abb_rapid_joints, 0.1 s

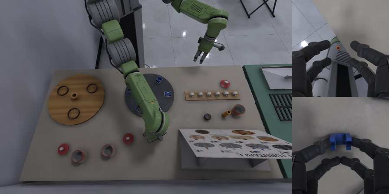R joints 13 26 23 36 148 103 56, 599 -313 25, 1 0 -100, 19 98 0, 28, tips 18 -21 146, 18 23 146, -18 6 141, -18 -6 141. L joints 0 -38 82 51 141 118 -113, 431 197 84, 0 0 -100, 29 -96 0, 34, tips 18 25 146, 18 -25 146, -18 -25 147, -18 25 147. Torso joints 782. Base. Camera 690 -420 774, -35 25 -90, 63 77 -3
T_ROB_R: MoveAbsJ [12.6,26.3,23.2,36.4,147.8,103.2,56.1], vmax, fine, tool0;
T_ROB_R: g_MoveTo 28.2;
T_ROB_R: Set_thumb [18.4,-21.1,146.2];
T_ROB_R: Set_index [18.4,23.2,146.1];
T_ROB_R: Set_middle [-18.4,6.2,140.8];
T_ROB_R: Set_ring [-18.4,-6.4,140.9];
T_ROB_L: MoveAbsJ [0.1,-37.8,82.5,51.1,140.5,117.8,-112.6], vmax, fine, tool0;
T_ROB_L: g_MoveTo 34.0;
T_ROB_L: Set_thumb [18.4,24.7,146.3];
T_ROB_L: Set_index [18.4,-25.3,146.2];
T_ROB_L: Set_middle [-18.4,-24.7,146.6];
T_ROB_L: Set_ring [-18.4,24.8,146.6];
Set_torso [782.1];
Set_base [0.0,0.0,0.0];

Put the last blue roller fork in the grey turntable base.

T_ROB_R: MoveAbsJ [12.1,23.2,26.8,38.2,146.3,106.5,50.9], vmax, fine, tool0;
T_ROB_R: g_MoveTo 13.3;
T_ROB_R: Set_thumb [18.4,-9.1,142.7];
T_ROB_R: Set_index [18.4,7.2,141.6];
T_ROB_R: Set_middle [-18.4,8.2,142.3];
T_ROB_R: Set_ring [-18.4,-8.4,142.4];
T_ROB_L: g_MoveTo 34.3;
T_ROB_L: Set_thumb [18.4,25.6,146.4];
T_ROB_L: Set_index [18.4,-25.2,146.2];
T_ROB_L: Set_middle [-18.4,-23.8,145.9];
T_ROB_L: Set_ring [-18.4,24.0,145.9];
Set_base [-0.1,0.0,0.0];
